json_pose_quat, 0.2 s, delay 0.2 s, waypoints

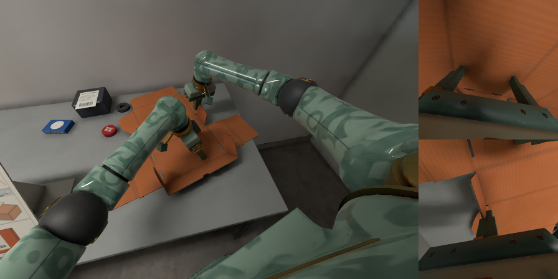R 670 -256 56, 26 11 -96, -4 99 10, 0. L 509 -173 17, 1 -31 -95, 100 4 0, 100. Base. Camera 167 -36 502, 55 -31 -77, -49 -87 0
{"right": {"position": [0.670, -0.256, 0.056], "rotation": [0.133, -0.014, 0.989, 0.055], "gripper": 0.000}, "left": {"position": [0.509, -0.173, 0.017], "rotation": [0.114, 0.685, 0.711, -0.110], "gripper": 0.100}, "base": [0.000, 0.000, 0.000]}

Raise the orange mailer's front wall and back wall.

{"right": {"position": [0.631, -0.258, 0.089], "rotation": [0.170, -0.014, 0.984, 0.055]}, "left": {"position": [0.509, -0.173, 0.003], "rotation": [0.110, 0.686, 0.711, -0.111]}}
